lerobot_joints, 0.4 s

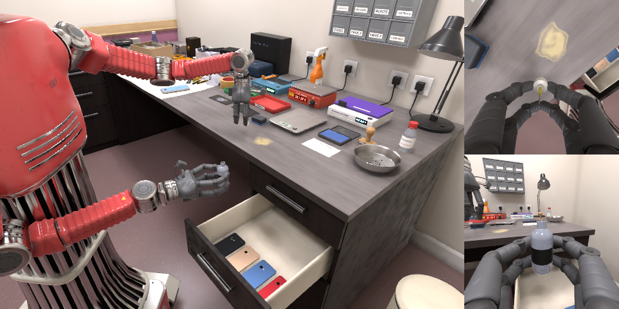R joints 3 -6 -41 92 -84 -11 167, 505 148 350, 86 50 2, 50 -87 2, 25, tips 18 -19 146, 18 21 146, -18 20 145, -18 -20 145. L joints 48 53 -30 86 62 -105 104, 534 464 392, 0 0 -100, -1 -100 0, 16, tips 18 14 145, 18 -18 146, -18 -6 145, -18 4 146. Torso joints 371. Camera 618 -568 874, -10 85 -52, 99 12 0
{"right_j1.pos": 3.3, "right_j2.pos": -5.7, "right_j3.pos": -41.1, "right_j4.pos": 91.6, "right_j5.pos": -83.8, "right_j6.pos": -10.9, "right_j7.pos": 166.6, "right_grip.pos": 20, "right_thumb_x.pos": 18.4, "right_thumb_y.pos": -19.4, "right_thumb_z.pos": 145.6, "right_index_x.pos": 18.4, "right_index_y.pos": 21.3, "right_index_z.pos": 145.8, "right_middle_x.pos": -18.4, "right_middle_y.pos": 20.2, "right_middle_z.pos": 145.4, "right_ring_x.pos": -18.4, "right_ring_y.pos": -19.6, "right_ring_z.pos": 145.4, "left_j1.pos": 48.3, "left_j2.pos": 53.5, "left_j3.pos": -30.4, "left_j4.pos": 85.9, "left_j5.pos": 61.7, "left_j6.pos": -104.5, "left_j7.pos": 104.1, "left_grip.pos": 13, "left_thumb_x.pos": 18.4, "left_thumb_y.pos": 13.8, "left_thumb_z.pos": 145.5, "left_index_x.pos": 18.4, "left_index_y.pos": -18.3, "left_index_z.pos": 146.0, "left_middle_x.pos": -18.4, "left_middle_y.pos": -5.6, "left_middle_z.pos": 145.4, "left_ring_x.pos": -18.4, "left_ring_y.pos": 3.5, "left_ring_z.pos": 145.9, "t1.pos": 371.3}

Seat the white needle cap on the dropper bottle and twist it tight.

{"right_j1.pos": 3.2, "right_j2.pos": -5.8, "right_j3.pos": -41.0, "right_j4.pos": 91.4, "right_j5.pos": -85.2, "right_j6.pos": -10.7, "right_j7.pos": 167.8, "right_grip.pos": 8, "right_thumb_x.pos": 18.4, "right_thumb_y.pos": 9.8, "right_thumb_z.pos": 130.8, "right_index_x.pos": 18.4, "right_index_y.pos": -20.9, "right_index_z.pos": 121.0, "right_middle_x.pos": -18.4, "right_middle_y.pos": -20.8, "right_middle_z.pos": 121.6, "right_ring_x.pos": -18.4, "right_ring_y.pos": 20.3, "right_ring_z.pos": 122.5, "left_j1.pos": 58.5, "left_j2.pos": 55.3, "left_j3.pos": -44.7, "left_j4.pos": 98.4, "left_j5.pos": 71.3, "left_j6.pos": -105.2, "left_j7.pos": 126.0, "left_grip.pos": 1, "left_thumb_x.pos": 18.4, "left_thumb_y.pos": -14.3, "left_thumb_z.pos": 129.4, "left_index_x.pos": 18.4, "left_index_y.pos": 23.1, "left_index_z.pos": 120.9, "left_middle_x.pos": -18.4, "left_middle_y.pos": 32.1, "left_middle_z.pos": 116.4, "left_ring_x.pos": -18.4, "left_ring_y.pos": -35.9, "left_ring_z.pos": 114.2, "t1.pos": 371.8}
